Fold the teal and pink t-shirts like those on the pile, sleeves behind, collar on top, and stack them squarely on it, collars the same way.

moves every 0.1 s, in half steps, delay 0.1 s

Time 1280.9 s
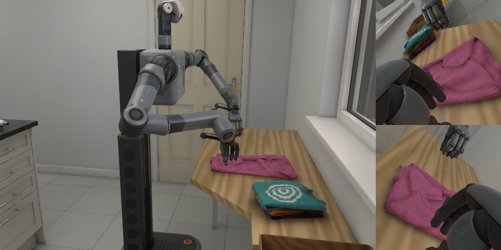C515 R544624583506599514538485591029t516524624i526569625m506570625r485570621e452565525 L564620674501599485488515598029t516476623i526430624m506430624r485430621e519523759

R505500519496504503500 L500500486498498500500t501495500i500502500m500501500r500501500
R508500525496506501500 L501502480496498499500t500498500m500502500
R509500531496508501500 L500502476496498499500t501493499i500503500r500503500
R510500537496510501500 L499504472496498499500t502483495i499510497m500506498
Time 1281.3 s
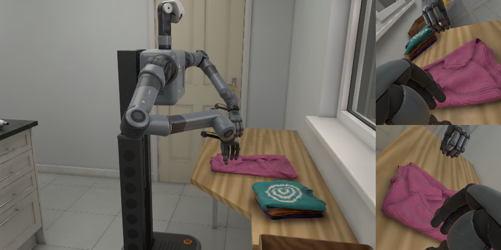C515 R545624586505599511541488590029t516524624i526569625m506570625r485570621e454567526 L565621672502599484487516598026t517473623i526431624m506431624r485431621e520524759

R513502538496510501500 L501506471496498499500t500498500i500503500m500503500r500504500
R513506540496510503500 L503508469494498499500t500495499i500503499m500502500
R511506543494512503500 L502508467494496499500t499508503i500497502
R512508545494512503500 L500510465494496499500t500502500i500499500r500502500
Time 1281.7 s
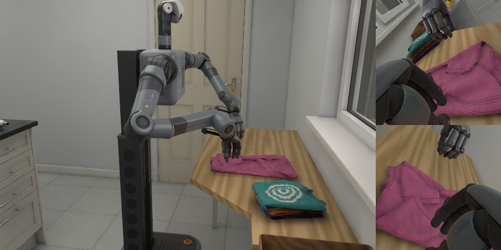C515 R547625594504600508548491587029t516524624i526569625m506570625r485570621e457573529 L565622665503598480486520597014t517466622i525437624m506435624r486435621e522528758

R512508547494512503500 L502512465491496497500t501490497i500506499m500504499r500503500
R512510547494514503500 L502514467492496499500t500499501i500503501m500504501
R514510546494514503500 L502514467494498499500t500496500i500502500m500501500r500503500
R514514544494512503500 L502514467493498497500t501488496i499507498m500503499
